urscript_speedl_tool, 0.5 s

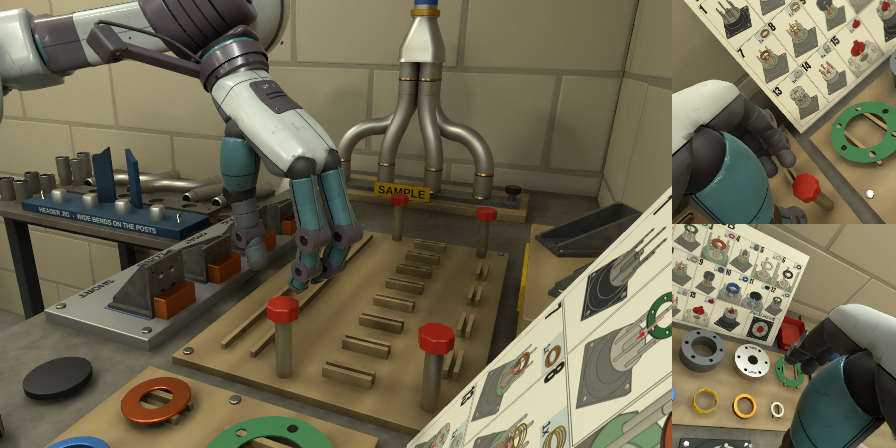R -342 -27 209, 0 100 0, 70 0 -71, 119, tips 21 -14 152, 30 130 154, 6 130 155. L -46 180 412, 0 100 0, -82 0 58, 40, tips 22 -28 153, 33 -88 154, 9 -89 154. Base. Camera 295, 1 33 94, 100 -2 0

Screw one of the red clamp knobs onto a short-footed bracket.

speedl(in_tool([0.000, 0.000, 0.000, 0.00, 0.00, 0.00]), a=5) # right
rq_move(0) # right
set_thumb([0.000, 0.000, 0.000]) # right
set_index([0.000, 0.000, 0.000]) # right
set_middle([0.000, 0.000, 0.000]) # right
speedl(in_tool([0.012, -0.012, 0.025, -0.02, 0.00, -0.05]), a=5) # left
rq_move(160) # left
set_thumb([0.000, 0.006, 0.001]) # left
set_index([0.000, -0.006, 0.001]) # left
set_middle([0.000, -0.004, 0.001]) # left
set_base([0.000, 0.000, 0.000])
